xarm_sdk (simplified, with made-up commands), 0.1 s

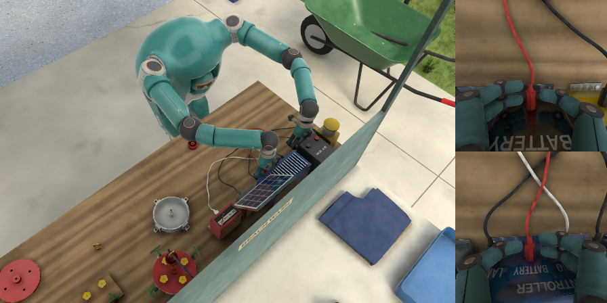R 655 -105 39, 2 8 -100, -5 100 8, 24, tips 0 -21 129, 12 19 131, -12 21 130. L 652 104 37, 2 0 -100, 7 100 0, 22, tips 0 20 129, 12 -19 130, -12 -19 130. Base. Camera 1133 -866 1459, -38 41 -83, 68 73 5
right.set_servo_cartesian([654.6, -104.8, 38.5, 175.4, 1.3, -177.2])
right.set_gripper_position(160)
right.move_thumb(0.0, -20.9, 128.9)
right.move_index(11.5, 19.0, 130.6)
right.move_middle(-11.5, 21.0, 130.2)
left.set_servo_cartesian([652.1, 104.3, 37.0, -179.9, 0.9, 175.8])
left.set_gripper_position(150)
left.move_thumb(0.0, 20.3, 129.3)
left.move_index(11.5, -19.1, 130.4)
left.move_middle(-11.5, -19.0, 130.4)
base.move(0.0, 0.0, 0.0)

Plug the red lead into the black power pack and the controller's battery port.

right.set_servo_cartesian([647.0, -106.4, 58.0, 175.7, 1.2, -177.3])
right.set_gripper_position(196)
right.move_thumb(0.0, -24.7, 130.8)
right.move_index(11.5, 19.2, 130.7)
right.move_middle(-11.5, 23.9, 132.2)
left.set_servo_cartesian([644.2, 103.9, 58.8, -179.9, 1.0, 175.7])
left.set_gripper_position(147)
left.move_thumb(0.0, 20.9, 129.5)
left.move_index(11.5, -19.3, 130.5)
left.move_middle(-11.5, -19.2, 130.2)
base.move(0.1, 0.0, 0.0)
